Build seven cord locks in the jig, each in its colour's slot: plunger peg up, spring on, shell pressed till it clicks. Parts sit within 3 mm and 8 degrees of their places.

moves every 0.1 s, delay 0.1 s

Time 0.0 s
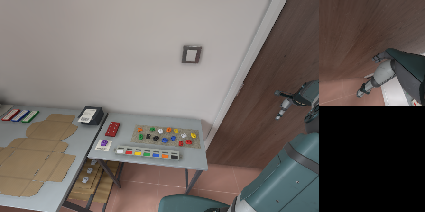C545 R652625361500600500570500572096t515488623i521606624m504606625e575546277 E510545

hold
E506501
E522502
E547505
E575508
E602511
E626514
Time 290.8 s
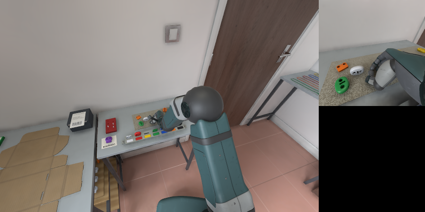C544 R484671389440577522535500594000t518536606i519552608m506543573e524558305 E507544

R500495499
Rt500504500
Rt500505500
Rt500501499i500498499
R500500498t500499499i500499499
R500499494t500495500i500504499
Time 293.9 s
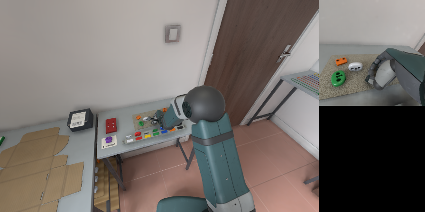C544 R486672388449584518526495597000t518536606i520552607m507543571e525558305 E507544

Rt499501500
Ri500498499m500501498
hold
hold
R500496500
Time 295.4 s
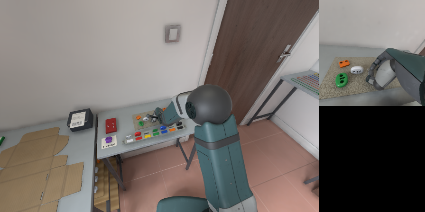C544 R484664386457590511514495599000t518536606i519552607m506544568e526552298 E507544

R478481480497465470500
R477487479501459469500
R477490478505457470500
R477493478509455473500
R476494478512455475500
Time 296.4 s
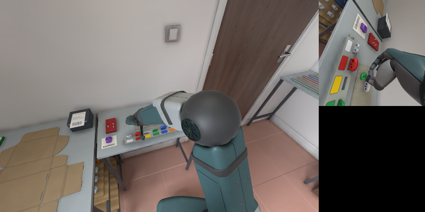C544 R462655363520580556402512518000t518536606i519552607m506544568e519545282 E507544

R471504468535465491500
R478506475528475495500t501503499i501497499m500500499
R486508484517486498500
R493509493508494500500t500502499i500498499
R497509497
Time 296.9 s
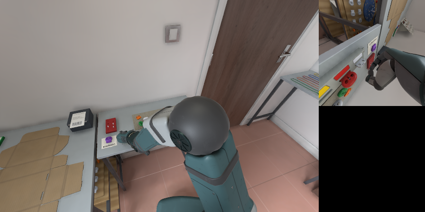C544 R452657354498549587403520486000t518537606i520552608m506544567e514547281 E507544

R499505499
Rt500502499m500500501
R500500500
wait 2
R500501500
R500502499
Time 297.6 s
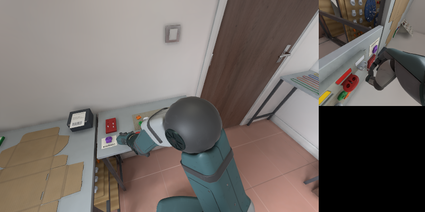C544 R452659354497548588403520486000t518537606i519552608m507544568e512548282 E507544

R500503499
hold
R501502500
hold
R500502500
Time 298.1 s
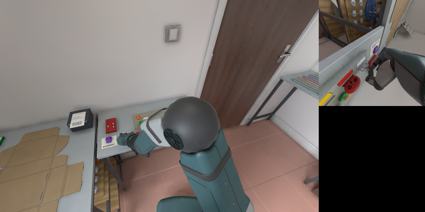C544 R452660353497548588403520486000t518537606i519552608m507544568e511549283 E507544

hold
R500501500
hold
hold
R501500499503500502500
R501501499505500505500
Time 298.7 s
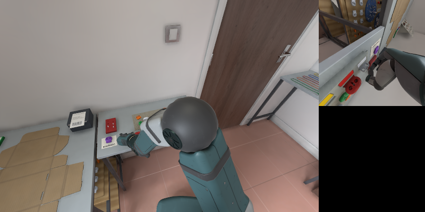C544 R452661353497548588403520486000t518537606i519552608m507544568e511549283 E507544

R501501499506500505500
R501501499506499504500
R501501499506499504500
R501501499505500503500
R501501500503500502500
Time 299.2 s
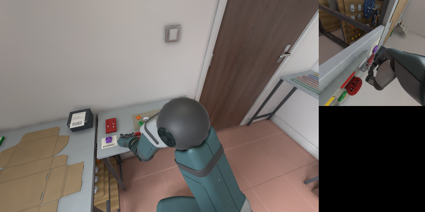C544 R452661353492538592402513486000t518537606i519552608m507544568e508552286 E507544

hold
R500500500500500500500
hold
hold
Rt500501500
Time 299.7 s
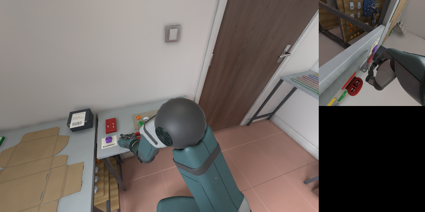C544 R452661353492537593402512487000t518537606i519552608m507544568e507552286 E507544

R500500500499500501500i500499500
Rt500499500i500501500
R500499500500500500500t500496500i500503500
R500494500t500494502i499506500
R501488502499501500500t499490500i498514500m500500502
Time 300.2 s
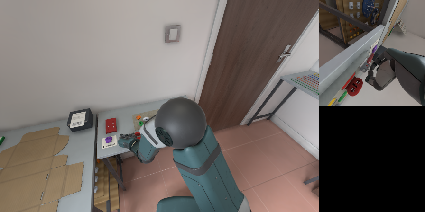C544 R452660353492537593402512487001t518534607i519555608m507544568e508552286 E507544

R507486511489506500500t499492501m500499504
R513489523478513501500
R519492533469521504500t500499500m500500504
R522495537465528506500t500500499i500501500
R523497538465532509500
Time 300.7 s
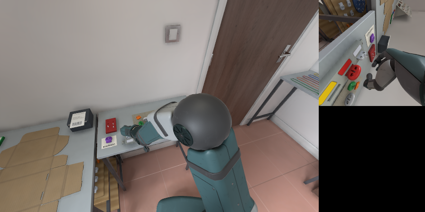C544 R459656363510566574400507507014t517526607i517567608m507543573e516547283 E507544

R523500536467536512500
R521502533471538515500
R520504531476540517500
R520505529480541520500
R519507527484541521500
